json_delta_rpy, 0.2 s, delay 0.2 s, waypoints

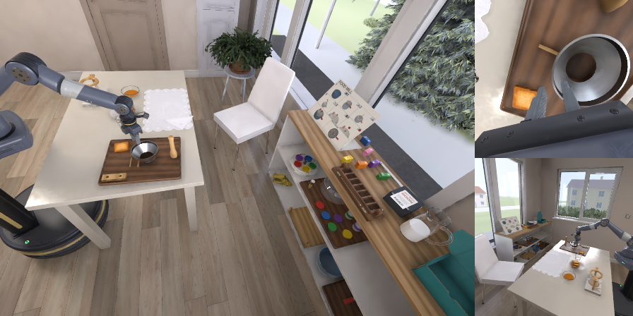R 547 -402 107, 1 0 -100, 9 -100 0, 28. Base. Camera 278 -1300 942, 53 40 -74, 69 -71 11

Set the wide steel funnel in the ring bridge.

{"arm": {"position": {"x": -0.1, "y": -0.7, "z": -18.4}, "rotation": {"roll": -0.1, "pitch": -0.1, "yaw": -0.5}}, "base": {"forward": -0.1, "left": 0.1, "turn_left": 0.0}}
